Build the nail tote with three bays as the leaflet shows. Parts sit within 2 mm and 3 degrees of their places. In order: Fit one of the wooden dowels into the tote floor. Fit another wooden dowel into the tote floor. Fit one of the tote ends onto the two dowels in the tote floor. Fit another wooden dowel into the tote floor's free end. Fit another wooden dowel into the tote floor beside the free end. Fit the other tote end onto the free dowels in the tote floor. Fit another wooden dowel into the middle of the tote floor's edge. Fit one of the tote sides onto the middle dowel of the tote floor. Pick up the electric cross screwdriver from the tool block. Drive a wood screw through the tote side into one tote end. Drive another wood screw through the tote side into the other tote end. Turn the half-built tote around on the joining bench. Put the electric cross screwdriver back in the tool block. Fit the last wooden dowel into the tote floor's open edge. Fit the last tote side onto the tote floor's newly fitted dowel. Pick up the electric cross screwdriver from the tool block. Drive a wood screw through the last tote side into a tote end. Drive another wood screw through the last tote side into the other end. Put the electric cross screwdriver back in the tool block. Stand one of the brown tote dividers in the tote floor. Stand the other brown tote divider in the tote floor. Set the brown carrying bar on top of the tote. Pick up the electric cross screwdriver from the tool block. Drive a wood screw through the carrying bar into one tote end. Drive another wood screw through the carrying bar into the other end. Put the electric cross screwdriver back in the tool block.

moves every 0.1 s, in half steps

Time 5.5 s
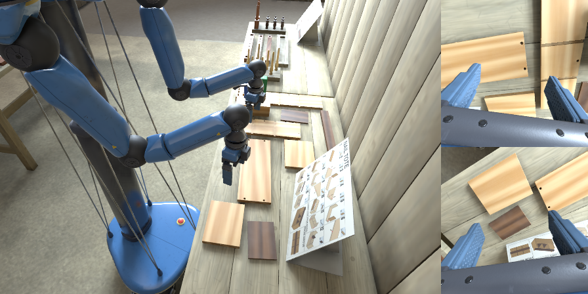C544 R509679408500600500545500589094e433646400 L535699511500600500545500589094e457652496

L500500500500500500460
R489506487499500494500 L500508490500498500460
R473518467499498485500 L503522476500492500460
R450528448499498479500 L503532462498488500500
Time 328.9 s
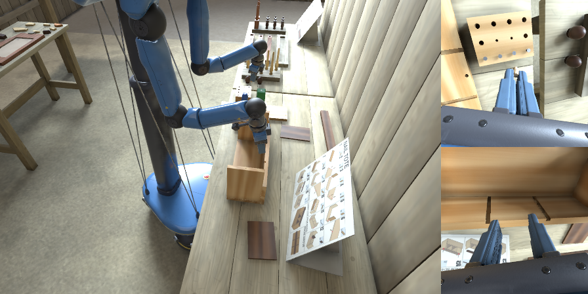C544 R543706466518597513490489599040e454671475 L547714612496596527546478586006e474672577

R613484521478464503500 L550480407504536489500
R608478517471464505500 L545486403500532487500
R590476515469468504500 L534494416496524488500
R564478512471476503500 L521500440493514489500
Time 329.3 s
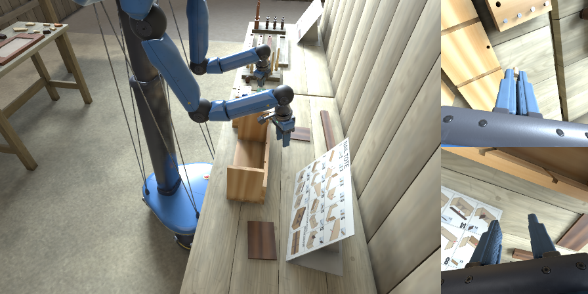C544 R565702470513599496465508593040e478664475 L556711593510596527561473574006e472671579

R532486505483488500500 L509502467496506494500
R508494501
hold
hold
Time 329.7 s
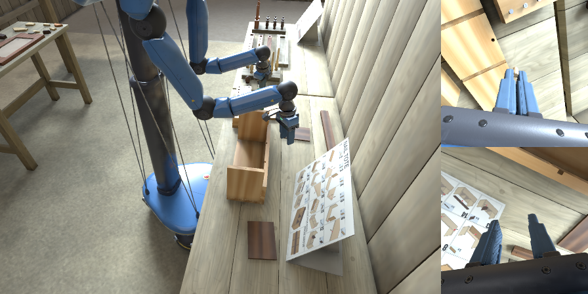C544 R567701470514599492462513592040e482662477 L556711591512596526562473574006e472671579

hold
L500500500
B500499501
B499495505
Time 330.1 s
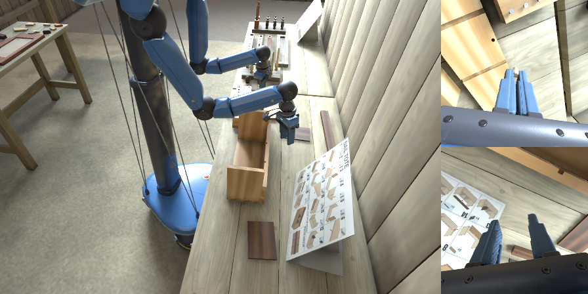C544 R568701470514599492462513592040e482663477 L556711591511596526562473574006e471671579

B497488510
B495482515
B494476520
B493471525
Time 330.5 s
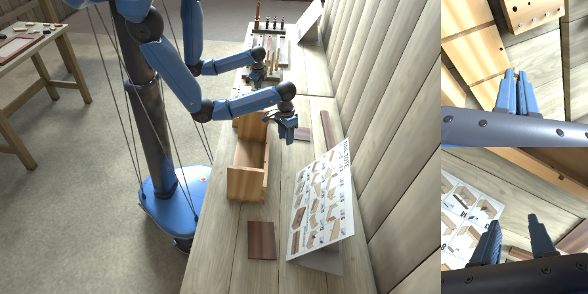C544 R566701469514599493457513590040e480663472 L548711589510596526558473577006e465671575

B492466529
B491462533
B491458537
B490455541
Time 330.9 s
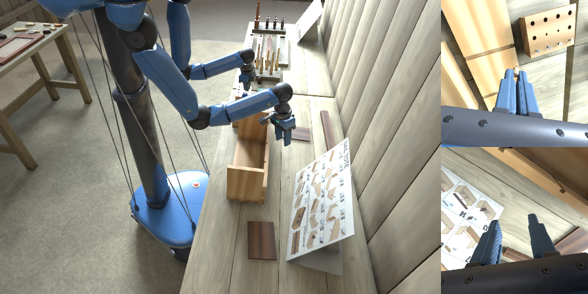C544 R563701468515599494448513584040e477663462 L533711585507596527549473583006e452671562

B489451544
B488448545
B488446547
B488445548
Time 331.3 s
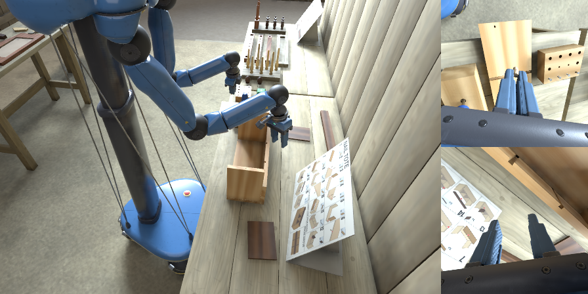C544 R558701465516599497437513576040e475663448 L512711577504596528537473589006e436671544

B488445549
B488445549
B489445548
R501500501 B489446547
